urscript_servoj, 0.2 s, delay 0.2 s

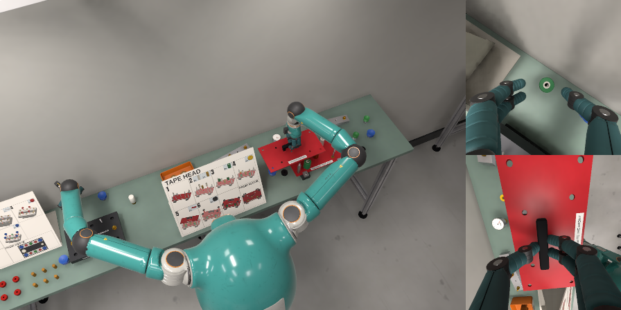R joints 104 98 -87 101 -72 90 24, 416 -432 1063, 0 0 -100, -100 0 0, 9, tips 0 -13 144, 12 12 146, -12 13 146. L joints 93 79 -99 63 -84 55 -53, 599 572 962, 35 22 -91, 51 -86 -1, 56, tips 0 37 145, 12 -36 147, -12 -36 146. Torso joints 476. Base. Camera -518 184 2639, 52 -18 -83, -39 -92 -4
servoj([1.8181, 1.7114, -1.5267, 1.7662, -1.2651, 1.5637, 0.4230]) # right
rq_move(237) # right
set_thumb([0.000, -0.013, 0.144]) # right
set_index([0.012, 0.012, 0.146]) # right
set_middle([-0.012, 0.013, 0.146]) # right
servoj([1.6301, 1.3766, -1.7293, 1.1027, -1.4612, 0.9605, -0.9228]) # left
rq_move(142) # left
set_thumb([0.000, 0.037, 0.145]) # left
set_index([0.012, -0.036, 0.147]) # left
set_middle([-0.012, -0.036, 0.146]) # left
set_torso([0.476])
set_base([0.000, 0.000, 0.0000])

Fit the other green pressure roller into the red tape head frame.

servoj([1.8174, 1.7080, -1.5272, 1.7646, -1.2639, 1.5672, 0.4243]) # right
rq_move(255) # right
set_thumb([0.000, 0.025, 0.118]) # right
set_index([0.012, -0.022, 0.125]) # right
set_middle([-0.012, -0.020, 0.127]) # right
servoj([1.5699, 1.2933, -1.7743, 1.0204, -1.4215, 0.8654, -0.9307]) # left
rq_move(169) # left
set_thumb([0.000, 0.030, 0.146]) # left
set_index([0.012, -0.028, 0.147]) # left
set_middle([-0.012, -0.028, 0.146]) # left
set_torso([0.477])
